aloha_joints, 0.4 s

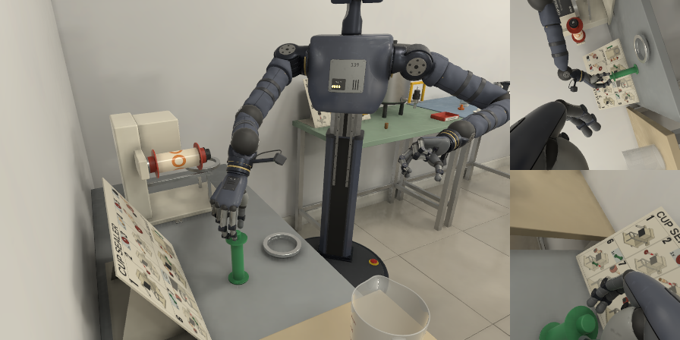R joints 58 15 -40 52 24 -63 27, 753 -201 154, 0 0 -100, 100 -9 0, 37, tips 15 21 124, 24 73 126, 6 73 125, -10 40 66, -21 39 60. L joints -10 66 -13 126 70 -8 -84, 498 240 246, 94 -3 -35, -2 99 -12, 58, tips 15 -10 124, 24 -83 125, 7 -83 125, -10 -40 66, -21 -39 59. Torso joints 745. Base. Camera 1432 78 634, -87 -29 -40, -30 95 -2
[-0.179, 1.158, -0.220, 2.198, 1.214, -0.144, -1.463, 0.61, 0.015, -0.010, 0.124, 0.024, -0.083, 0.125, 0.007, -0.083, 0.125, -0.010, -0.040, 0.066, -0.021, -0.039, 0.059, 1.007, 0.259, -0.695, 0.905, 0.425, -1.107, 0.479, 0.38, 0.015, 0.021, 0.124, 0.024, 0.073, 0.126, 0.006, 0.073, 0.125, -0.010, 0.040, 0.066, -0.021, 0.039, 0.060, 0.745, 0.000, 0.000, 0.000]

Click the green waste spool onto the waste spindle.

[-0.178, 1.157, -0.221, 2.197, 1.214, -0.145, -1.463, 0.61, 0.015, -0.010, 0.124, 0.024, -0.083, 0.125, 0.007, -0.083, 0.125, -0.010, -0.040, 0.065, -0.022, -0.039, 0.060, 0.995, 0.253, -0.697, 0.887, 0.417, -1.080, 0.481, 0.38, 0.015, 0.021, 0.124, 0.024, 0.073, 0.126, 0.006, 0.073, 0.125, -0.010, 0.040, 0.066, -0.021, 0.039, 0.060, 0.745, 0.000, 0.000, 0.000]
